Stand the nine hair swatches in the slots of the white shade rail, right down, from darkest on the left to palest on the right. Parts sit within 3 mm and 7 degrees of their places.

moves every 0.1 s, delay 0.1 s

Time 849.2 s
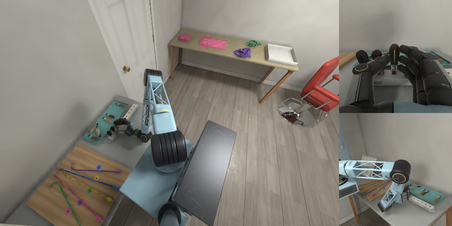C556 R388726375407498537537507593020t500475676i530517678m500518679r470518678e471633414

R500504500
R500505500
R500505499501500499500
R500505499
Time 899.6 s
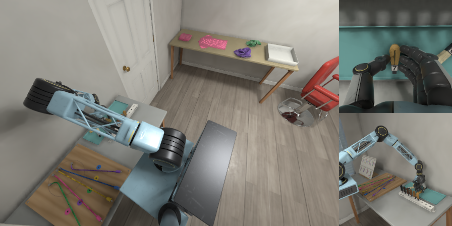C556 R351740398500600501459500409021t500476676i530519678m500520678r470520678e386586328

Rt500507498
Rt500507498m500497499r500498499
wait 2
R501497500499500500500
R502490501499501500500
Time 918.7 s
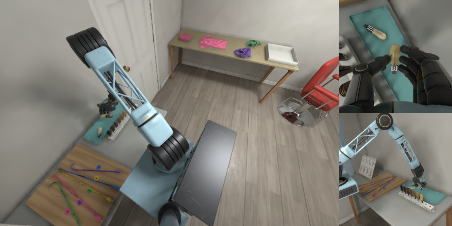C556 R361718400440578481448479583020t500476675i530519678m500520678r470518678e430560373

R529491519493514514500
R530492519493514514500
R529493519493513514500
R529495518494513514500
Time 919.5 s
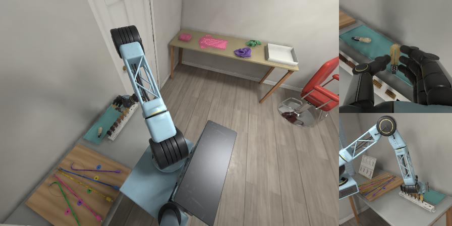C556 R385712416411546501492484598020t500476675i530519678m500520678r470518678e458568395

R528501514496513515500
R527503512496513515500i500496499r500498500
R526504511496513516500
R526507510497512516500
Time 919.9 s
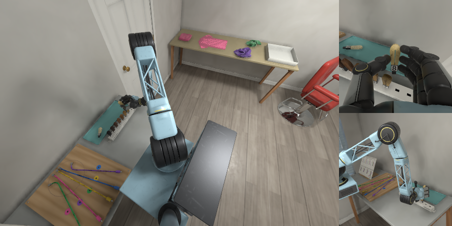C556 R397711423405527517515491598020t500476675i530519678m500520678r470519678e471580405

R525510509497512516500
R521512506497511515500
R517514503498510513500
R511516500498507511500
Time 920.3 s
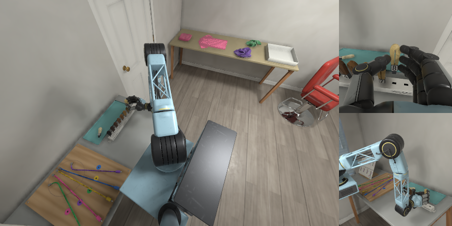C556 R406715427406508532533500595020t500476675i530519678m500520678r470519678e483597413

R507516499498505508500
R503514498499503504500
R500510498
R499505498
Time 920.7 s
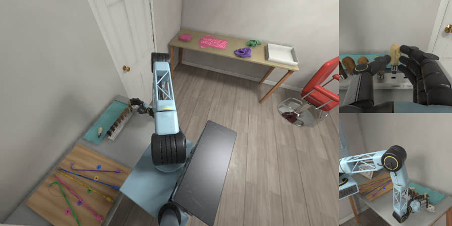C556 R409721427408500539538506592020t500476675i530519678m500520678r470519678e486608415

hold
R500500499
hold
hold
hold
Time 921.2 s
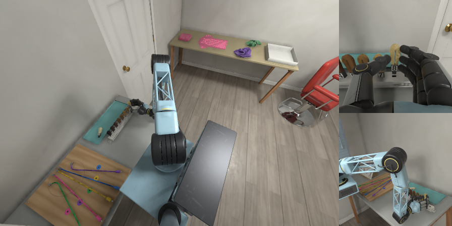C556 R409722426408500538538506592020t500476675i530519678m500520678r470519678e486608415

hold
R500501500
R500503500500500501500
R500505499
R500506499
R500505500
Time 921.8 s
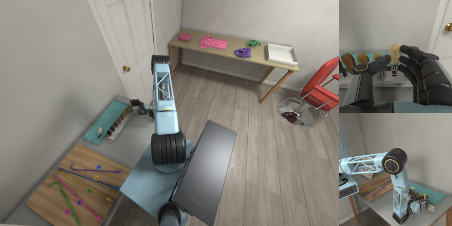C556 R409724426408499538538506592020t500476675i530519678m500520678r470519678e486611416

R500504500
R500503500
R500502500501500500500
R500502500
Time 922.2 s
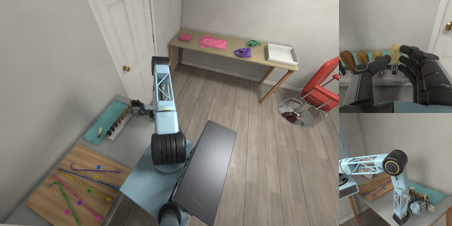C556 R409725426408499538538505592020t500476675i530519678m500520678r470519678e486613416

R500503499
R500505499
R500505500
R500505500501500499500
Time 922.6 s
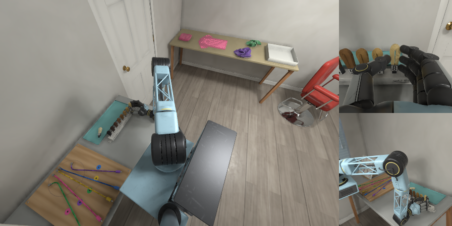C556 R409727426408499538538505592020t500476675i530519678m500520678r470519678e486615416

R500505499
R500505499
R500504499501500500500
hold
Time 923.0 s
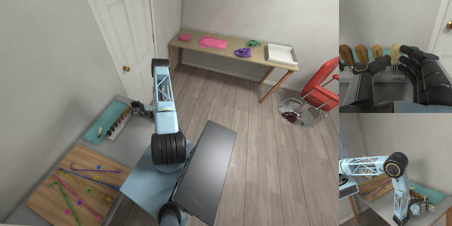C556 R409729426408499538538504592020t500476675i530519678m500520678r470519678e485616416

R500501500
hold
hold
R500500500t500503499i500498499m500499499
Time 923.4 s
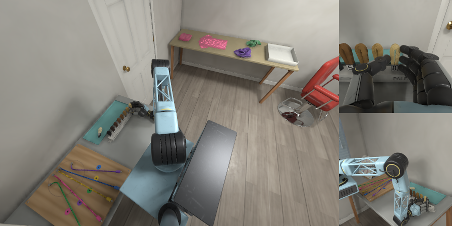C556 R409729426408498538538503592020t500476675i530519678m500520678r470519678e485617416

Rt500501500i500499500m500499500r500499500
R501500501t500499500i500501500m500501500r500501500
R503499500
R506498499t500499500i500501500m500502500r500502500
R508496497t500499500i500501500r500502500
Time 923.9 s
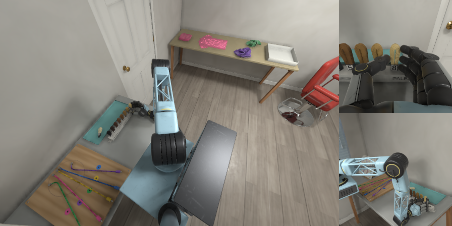C556 R410729426408499538538503592023t500475676i530520678m500520678r470519678e486616416

R508492493497500498500t500497500i500503500m500503500r500503500
R507487490493500495500t500498500i500505500m500503500r500505500
R504480487489499492500t500499500m500503500
R500476485487499490500t500501500i500502500m500501500r500502500e498441489
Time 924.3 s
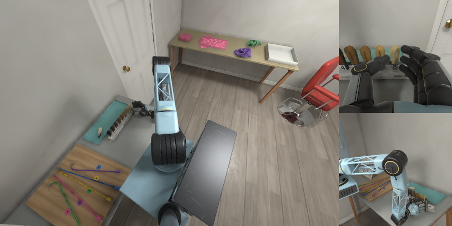C556 R413725423408506538539508592028t500473676i530524678m500523678r470523678e487604415

R495475483486499488500e496437484
R492476482485499488500e498437481
R488477482486499487500e494437477
R486478483486499486500
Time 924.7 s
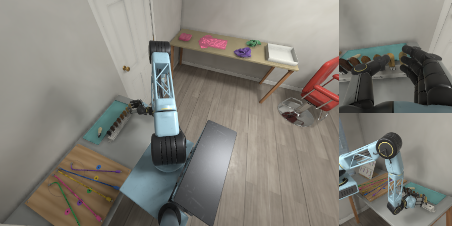C556 R410714414411532533541521589027t500473676i530525678m500524678r470525678e485578407

R483480482486499486500
R480481481487500485500
R478484481487501484500
R476486481487502484500
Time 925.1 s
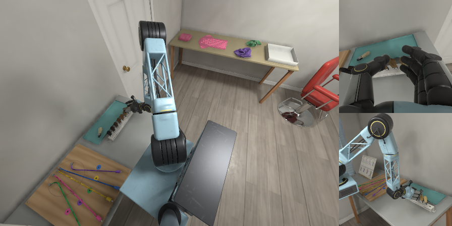C556 R404708407419553526546528584027t500474676i530525678m500524678r470525678e476554392

R474489480488503484500
R472491480489503484500
R470494480490504484500
R469496480490506483500
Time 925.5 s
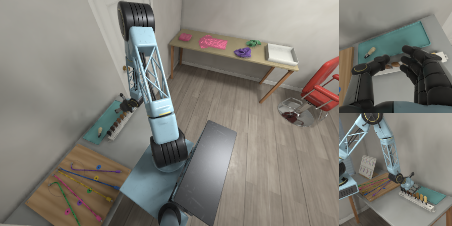C556 R393704399434573519556531577027t500474676i530525678m500524678r470525678e465540377

R468499479491507484500
R467502480492508485500
R468505481493508486500
R470506483494508487500
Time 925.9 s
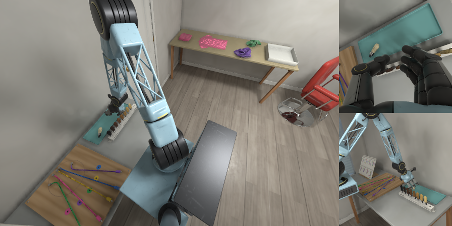C556 R380704390454588514571526566027t500474676i530525678m500524678r470525678e449536364

R472508484495508488500
R474510485495509489500
R474511486496509490500
R473513486496510491500
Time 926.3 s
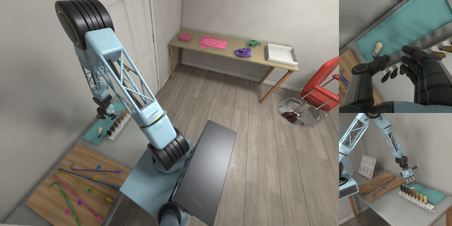C556 R369708383471595511582519554027t500474676i530525678m500524678r470525678e432539352

R471517485496511491500
R469521484495512490500
R467525483495513489500
R467529483495514490500
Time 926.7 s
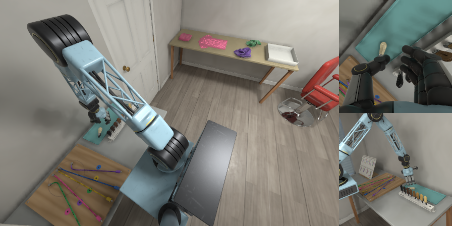C556 R357716376486599507592510538027t500474676i530525678m500524678r470525678e414549343

R470531485495513492500
R475530489496511494500
R483526492497508496500
R489521494498505497500
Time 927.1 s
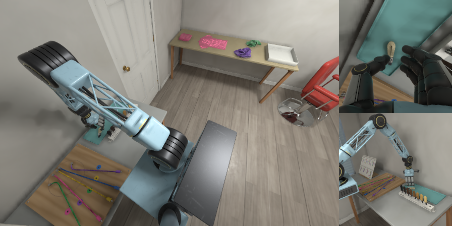C556 R345729370499600502598501521027t500474676i530525678m500524678r470525678e401564338

R495514498499502499500
R498509500
R500504500
hold
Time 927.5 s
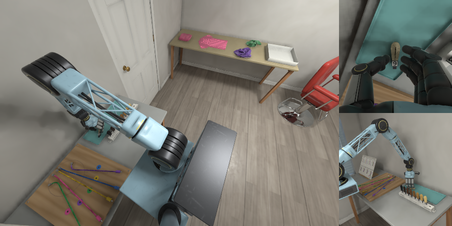C556 R343735368501600500598499518027t500474676i530525678m500524678r470525678e398569338

hold
hold
hold
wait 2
R500503500
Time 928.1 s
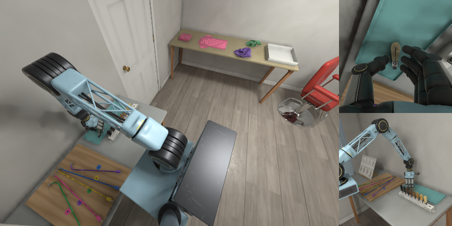C556 R343735369501600500598499518027t500474676i530525678m500524678r470525678e398569338

R500507500
R500510500
R501511500
R501510500
